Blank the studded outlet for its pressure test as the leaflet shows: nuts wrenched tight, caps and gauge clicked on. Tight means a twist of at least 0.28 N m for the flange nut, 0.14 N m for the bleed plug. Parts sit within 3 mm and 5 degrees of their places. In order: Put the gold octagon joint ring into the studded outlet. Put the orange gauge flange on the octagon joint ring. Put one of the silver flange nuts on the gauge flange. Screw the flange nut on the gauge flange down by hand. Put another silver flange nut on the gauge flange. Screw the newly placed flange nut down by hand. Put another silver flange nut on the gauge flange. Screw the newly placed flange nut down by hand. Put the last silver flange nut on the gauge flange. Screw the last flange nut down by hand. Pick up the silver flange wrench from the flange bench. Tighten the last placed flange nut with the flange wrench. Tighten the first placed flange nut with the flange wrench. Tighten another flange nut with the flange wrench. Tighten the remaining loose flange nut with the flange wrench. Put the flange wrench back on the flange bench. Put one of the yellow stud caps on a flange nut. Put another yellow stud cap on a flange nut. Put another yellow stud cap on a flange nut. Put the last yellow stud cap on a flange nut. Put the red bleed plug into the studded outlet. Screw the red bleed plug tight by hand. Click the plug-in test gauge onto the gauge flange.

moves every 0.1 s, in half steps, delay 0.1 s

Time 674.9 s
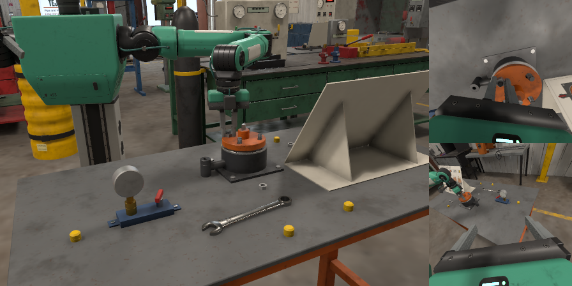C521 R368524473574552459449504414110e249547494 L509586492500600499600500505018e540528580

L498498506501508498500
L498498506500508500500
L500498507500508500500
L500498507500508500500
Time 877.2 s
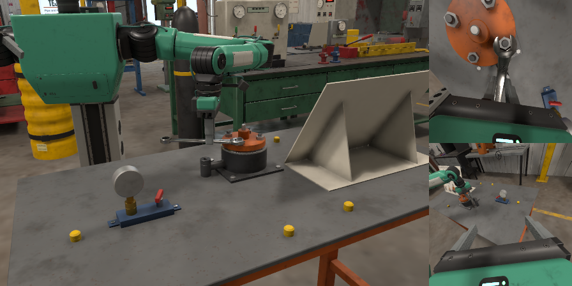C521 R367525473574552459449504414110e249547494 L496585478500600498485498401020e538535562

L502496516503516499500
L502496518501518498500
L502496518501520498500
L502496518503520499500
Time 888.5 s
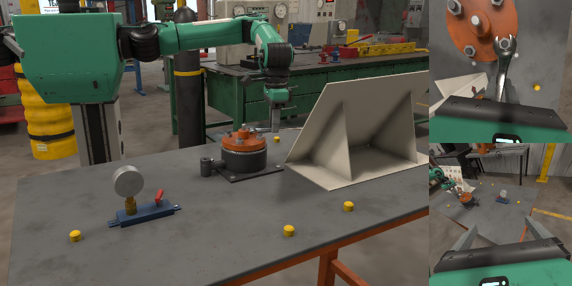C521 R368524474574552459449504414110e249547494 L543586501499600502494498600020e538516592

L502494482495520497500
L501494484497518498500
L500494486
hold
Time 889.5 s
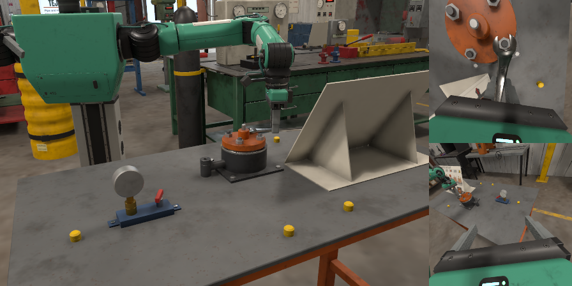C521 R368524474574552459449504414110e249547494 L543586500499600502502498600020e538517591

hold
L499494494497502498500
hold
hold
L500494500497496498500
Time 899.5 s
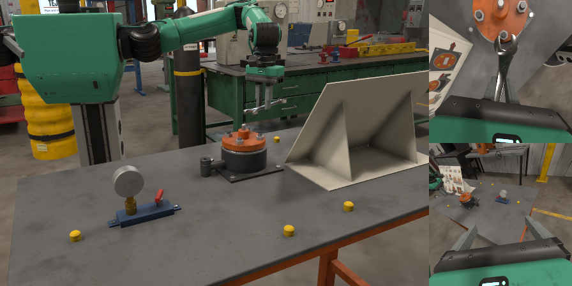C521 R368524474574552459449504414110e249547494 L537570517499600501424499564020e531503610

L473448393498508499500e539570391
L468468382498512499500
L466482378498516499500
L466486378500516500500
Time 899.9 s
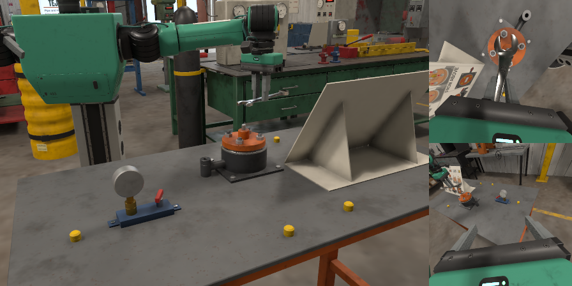C521 R368525473574553459449504414110e249547494 L531561494500600500429500570020e539517590

L466490378500516500500
L466494378498516499500e480562354
L464500377498514499500e470540362
L464502377498514499500e464512370
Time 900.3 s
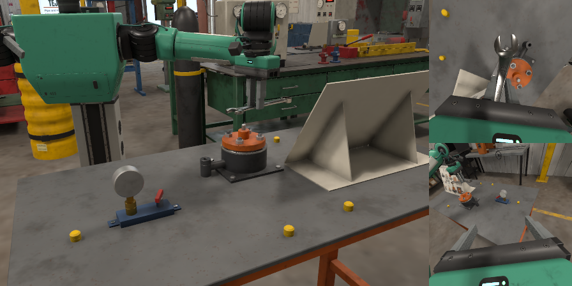C521 R368524473574553459449504414110e249547494 L524560467499600500437499578020e538534558

L466508378499516497500e461490382
L469514378499518497500
L470528383498516499500
L469544388497514498500
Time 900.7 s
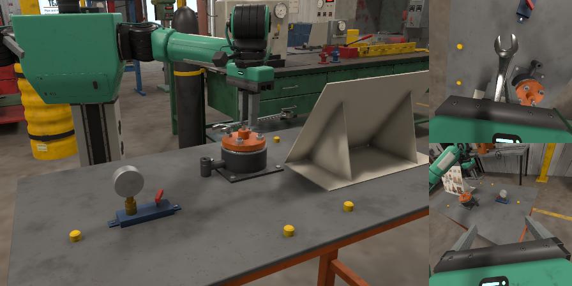C521 R368524474574552458449504414110e249547494 L517563441499600501447498585020e529534532

L475568404497508498500
L480588422
L489608452
L495616475498502499500
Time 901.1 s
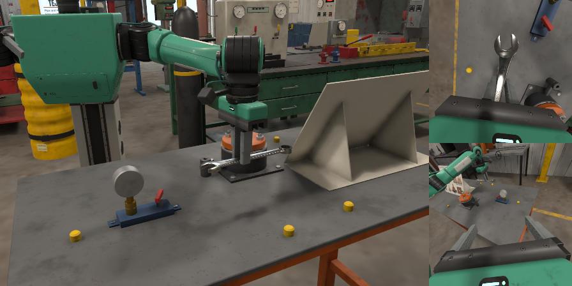C521 R368525473574552459449504414110e249547494 L512579421499600501451499587020e517538514

L501610488
L500594493
L499570497
L500548500
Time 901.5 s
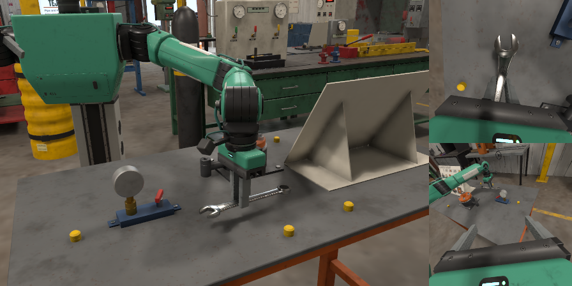C521 R368524474574552459449504414110e249547494 L511601418499600501452499588020e513547512

L501528503
L499516504
L499506504
hold
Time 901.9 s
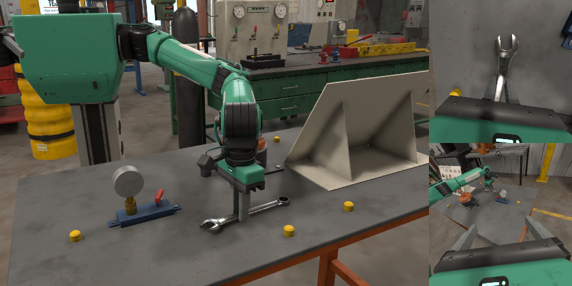C521 R368524474574552459449504414110e249547494 L511607418500600500452500588020e512550512

hold
L499500502499500502514
hold
hold
hold
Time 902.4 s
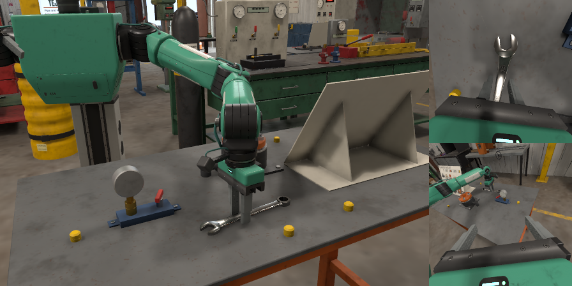C521 R368525474574552459449504414110e249547494 L511608418500600500452500588034e512550511

L499494502
L499480502
L499466502
L501462503
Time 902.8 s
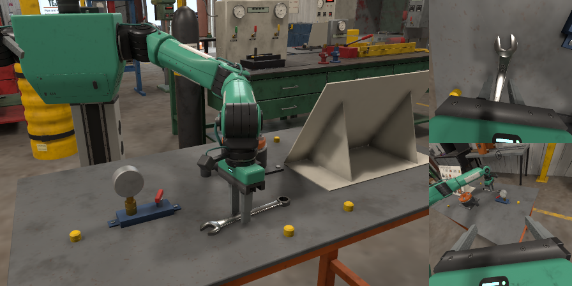C521 R368525474574552459449504414110e249547494 L511606418499600500452500588034e512549512

L499468504
L498478503
hold
hold
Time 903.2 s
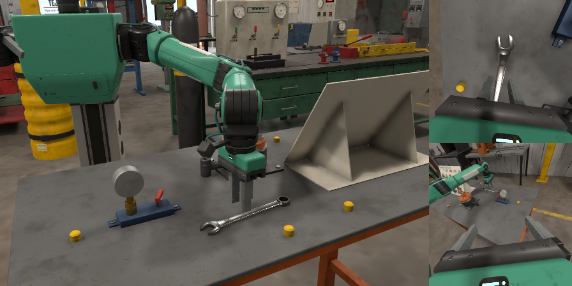C521 R368524474574552459449504414110e249547494 L511600418499600500452500588034e513547512

hold
L499498502
hold
Le492508494
Le486524493
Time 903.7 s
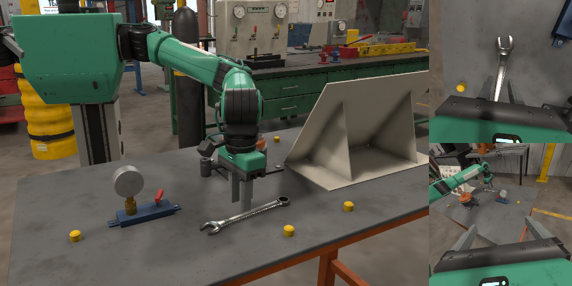C521 R368524474574552459449504414110e249547494 L511600418499600500452500588034e513547512

Le480536494
Le477538492
Le475536490
Le475534490
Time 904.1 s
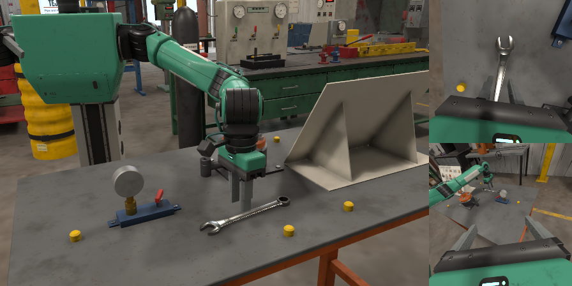C521 R368524474574552459449504414110e249547494 L511600418499600500452500588034e510553511

Le472534488
Le476526489
L498500503
hold
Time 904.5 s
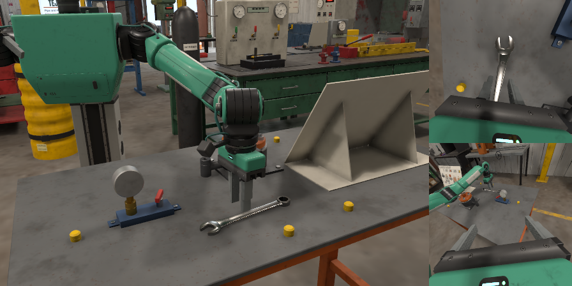C521 R368525474574552459449504414110e249547494 L511600418499600500452500588034e506560510

hold
hold
L503478517499496502500
L507458536498492503500
L513436557496486507500
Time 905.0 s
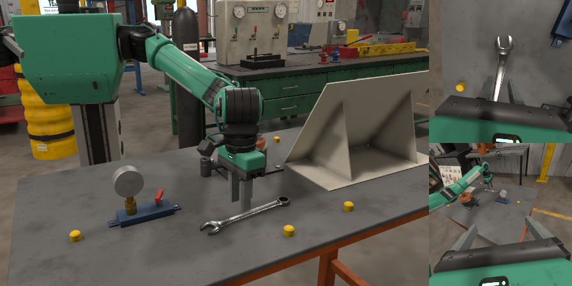C521 R368525473574552459449504414110e249547494 L511599419499600500451500587034e506560511

L515422571494482508500e557482562
L521414584492478509500e578454581
L521416591493478510508e579444594
L521420598492476512500e567456598
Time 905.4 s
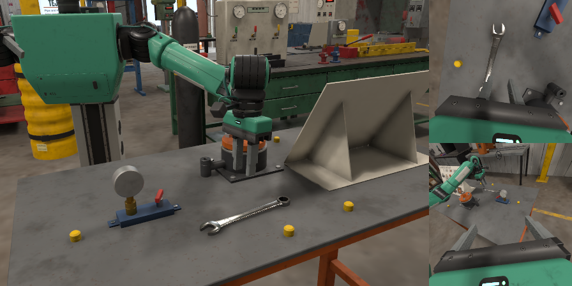C521 R368524474574552459449504414110e249547494 L515584433495600495441501581034e520556525

L521426601491472513500e555468604
L525434606484462516500
L526444604481454518500
L522456589480458515500
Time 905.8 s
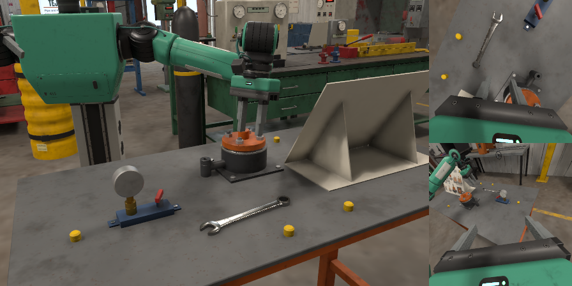C521 R368524474574552459449504414110e249547494 L519570451489599487428501569042e533547550

L517470572482466512500
L513478559486470510500
L513480559484470509500e492340608
L518484570481466507500e472346616
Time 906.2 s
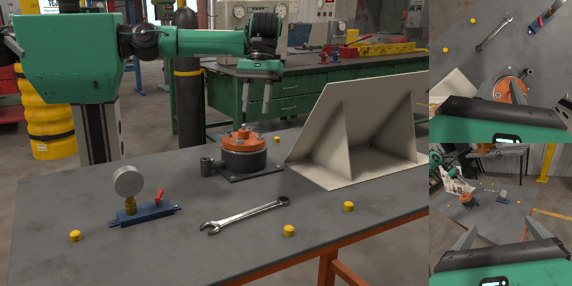C521 R368524474574552459449504414110e249547494 L525562470486594468409501542042e540524579

L525490584477460506500e455368621
L531498598474454507500
L537508607471448504500
L536516604472450503500
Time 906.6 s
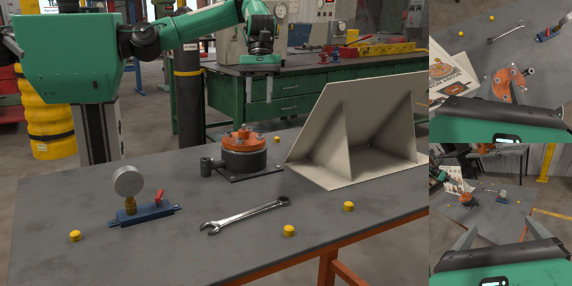C521 R368525474574552459449504414110e249547494 L530561486494587451401501514042e531494605

L529520589476458500500
L526520573481464497500
L522524571483470496500e456454526
L522534578485474497500e470516562
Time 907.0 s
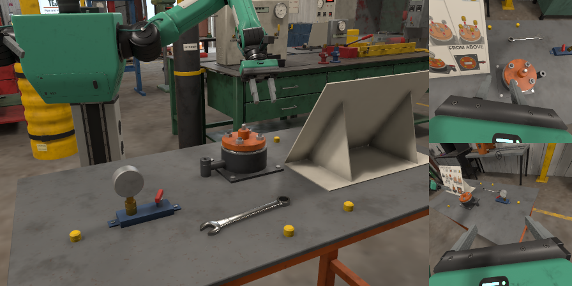C521 R368524474574552459449504414110e249547494 L537565506513576437402501481042e516477620

L526540587485476497500e477578598
L528548591488478497500
L529556589489478495500
L527564586492478494500
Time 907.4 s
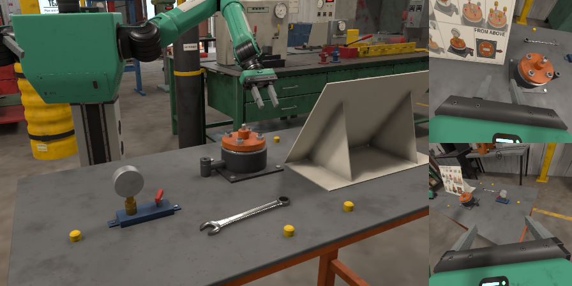C521 R368524474574552459449504414110e249547494 L543574523526568432407500463042e509488638

L523566581492480494500
L518558570493482496500
L513544552495488497500
L507526529498492499500
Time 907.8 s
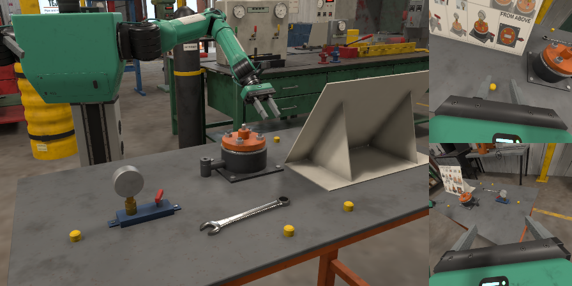C521 R368524474574552459449504414110e249547494 L548587540539562432413500450042e499513656

L502510511
L499500504
hold
hold
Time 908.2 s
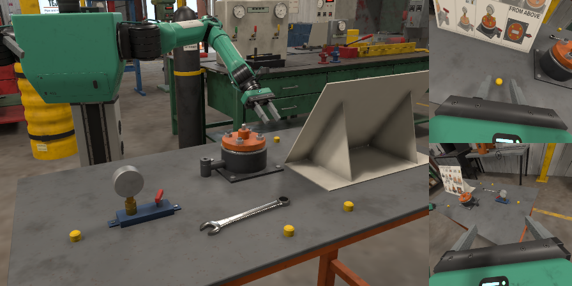C521 R368525473574552459449504414110e249547494 L550591543542562433415500447042e496518659

hold
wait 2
L498498503
hold
hold
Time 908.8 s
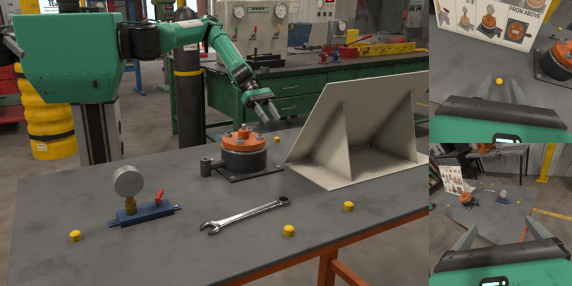C521 R368524473574552459449504414110e249547494 L550591543542562433415500447042e496518659

L499498502
L500500500
L503514492
L507530486
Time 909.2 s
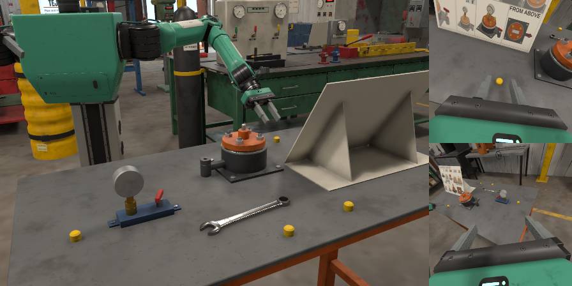C521 R368524474574552459449504414110e249547494 L550591543542562433415500447042e496518659

Re500498500 L511538481e523540484
L511540481500502500500e523538484
L508534484e518538483
L506526487e513532487
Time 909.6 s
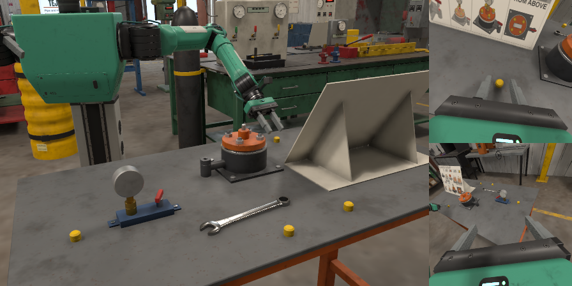C521 R368525473574552459449504414110e249547494 L552600539541562433415500448042e500526656

L506520492e511526488
L504516493e507520493
L502508497e506510494
L500502500e503506495
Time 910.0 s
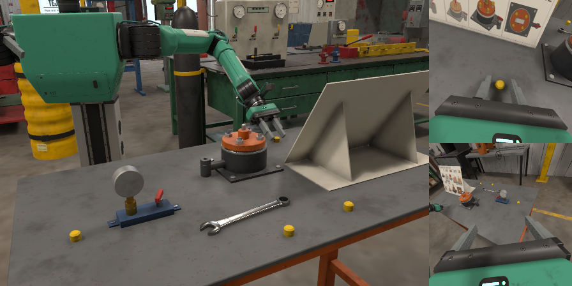C521 R368525474574552459449504414110e249547494 L553604537541562433415500448042e502532654

hold
hold
L498498503500500500460
L499498502500500500460
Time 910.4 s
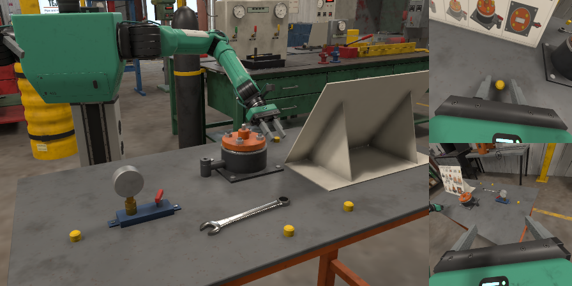C521 R368524474574552459449504414110e249547494 L553605537541562433415500448042e502533654

L499498502500500500467
hold
L497494501
L497476501
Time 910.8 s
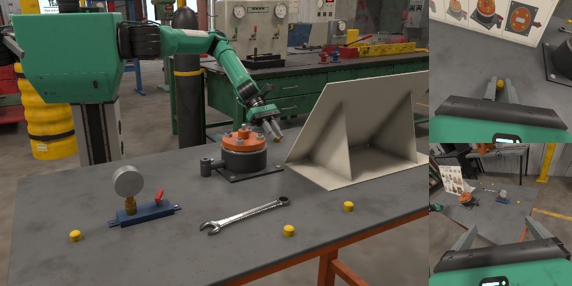C521 R368524474574552459449504414110e249547494 L553605537541562433415500448018e502533654

L497454501
L495434497498502499500e507438497
L492418490498504499500
L491398482500508500500
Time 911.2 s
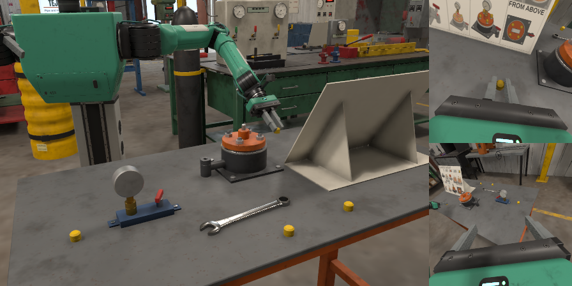C521 R368524474574552459449504414110e249547494 L553596536541562433414500448018e503525654

L488384478500508500500
L488376475498510499500
L488378475498510499500
L485392473498510499500e479368457
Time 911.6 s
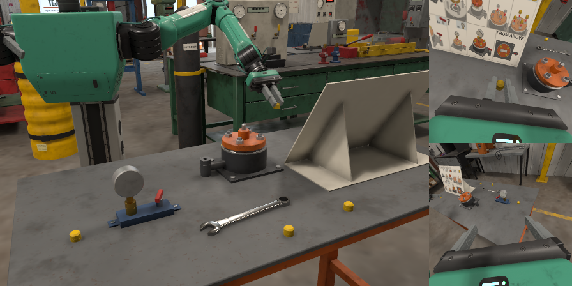C521 R368525474574552459449504414110e249547494 L551573532537562431412500453018e504499649

L486408471498508499500e475398459
L488416471498510499500e477428470
L487434469498516499500e494488498
L483452467498524499500e516554523
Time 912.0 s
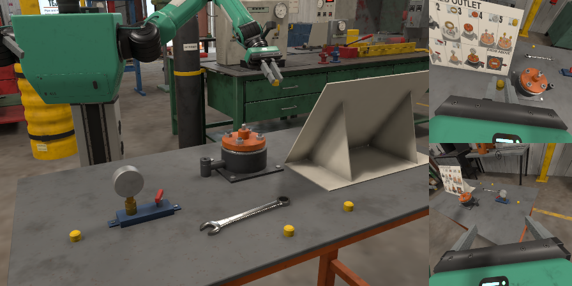C521 R367525473574552459449504414110e249547494 L548551524531562428408501461018e499475640

L481462463497528501500e531582526
L480464462499530502500
L472480448500538500500
L460516423500554500500
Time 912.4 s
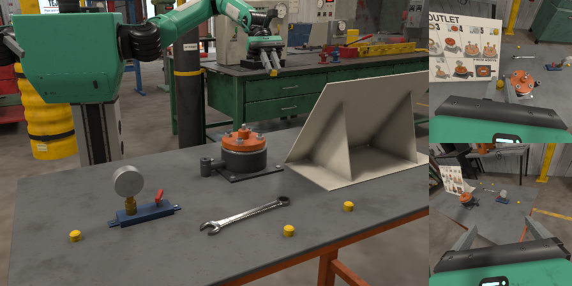C521 R368524474574552459449504414110e249547494 L545544517517562423403500478018e504489645

L454554411500558500500
L461584421500544500500
L469598438499530497500
L475596454499520497500
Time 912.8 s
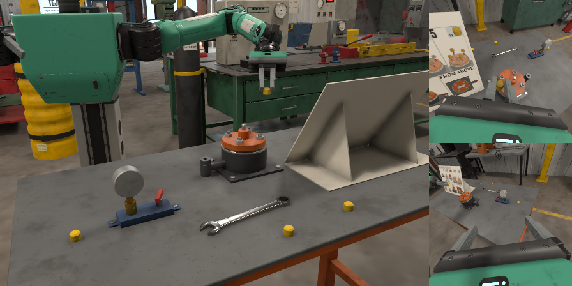C521 R368525473574553459449504414110e249547494 L536557498486562422401499517018e521509633

L481584468500514500500
L487564479500508500500
L493538488500504500500
L495514497
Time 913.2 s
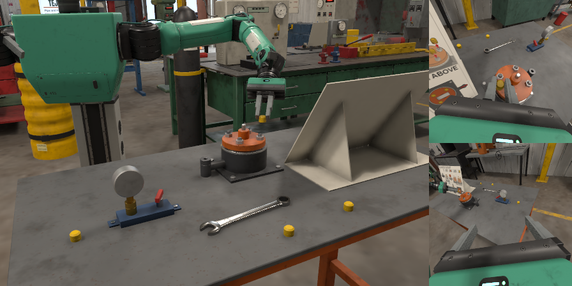C521 R368524474574552459449504414110e249547494 L533573492479561424403500526018e528515623

L496500502
hold
hold
L494500484
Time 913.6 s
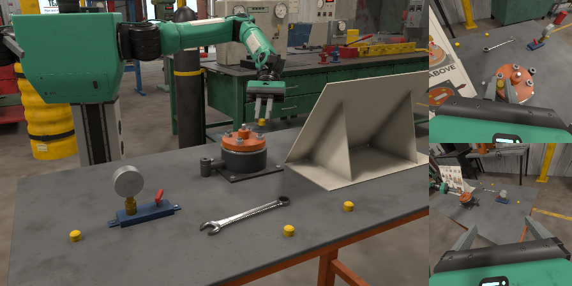C521 R368524474574552459449504414110e249547494 L532575491479561424404500527018e528516622

L489502466
L486504457
L486504459
L491508474e512508475
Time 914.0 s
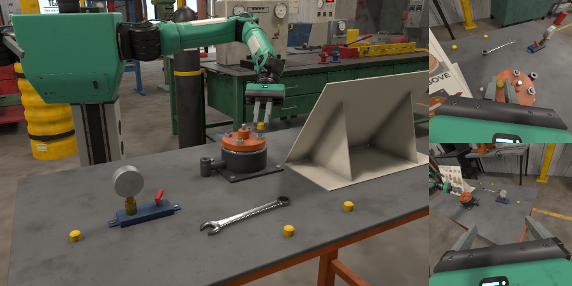C521 R368525473574552459449504414110e249547494 L530576484478562424404499527018e531516616

L496512492
L497510501
L496510502
L497510501
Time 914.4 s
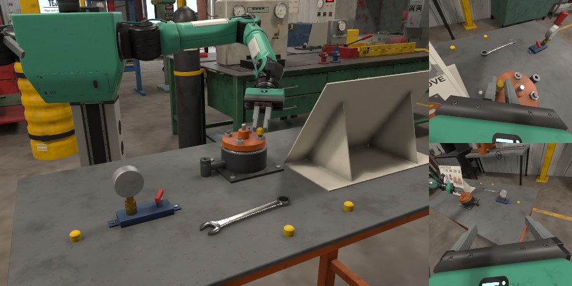C521 R368524474574552459449504414110e249547494 L529579482479561424404500527018e533517612

L499510502
L498510503
L498514503
hold
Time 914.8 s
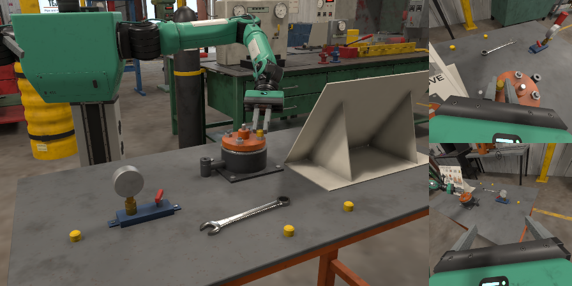C521 R367524474574552459449504414110e249547494 L529580482479561423404500527018e533517612

hold
L497508501
L496504502
L496500502
L496494502
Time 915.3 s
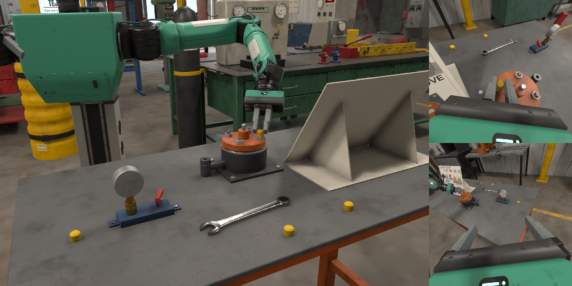C521 R368525474574552459449504414110e249547494 L530580481479561424404500527018e533517612

hold
hold
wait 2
L496496502
L496498502500500500512
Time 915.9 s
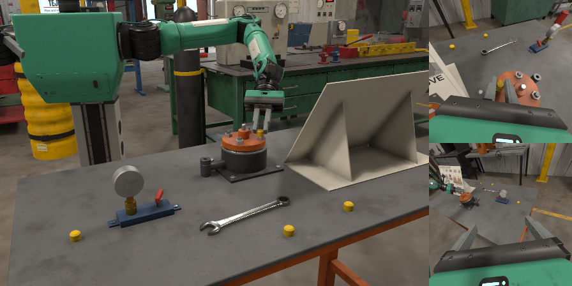C521 R368524474574552459449504414110e249547494 L530580481479562424404500527018e533517612

hold
hold
hold
L501496503
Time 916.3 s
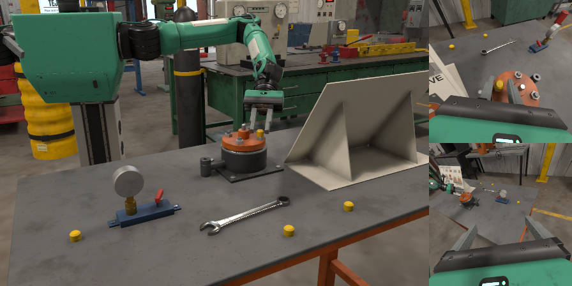C521 R368524474574552459449504414110e249547494 L529580481479562424404500527030e533517612

L500476507
L502454508
L502450487
L502462453501498498500
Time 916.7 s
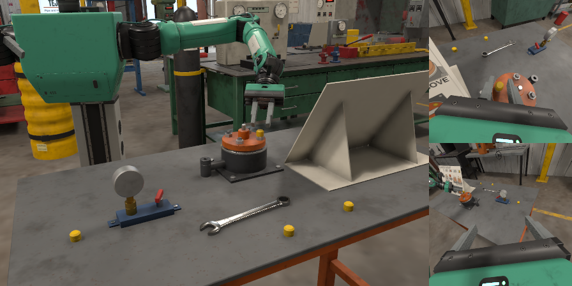C521 R368524474574552459449504414110e249547494 L530575482479562424404500527030e532516614

L504480418501494498500
L505494395504492498512e530526402
L505498385506490499500
L507496386506486499500
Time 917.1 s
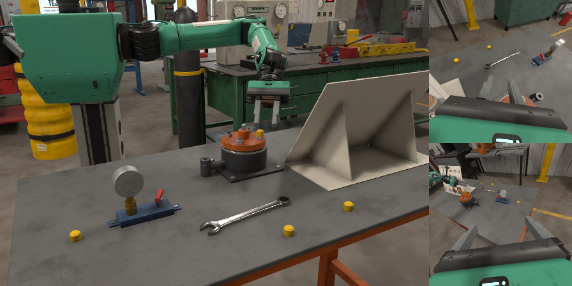C521 R368525474574552459449504414110e249547494 L531571467482563425403500524034e537518600

L505498388506484499500
L505502388507486497500
L505514388507486497500
L507526389506486499500e489532380
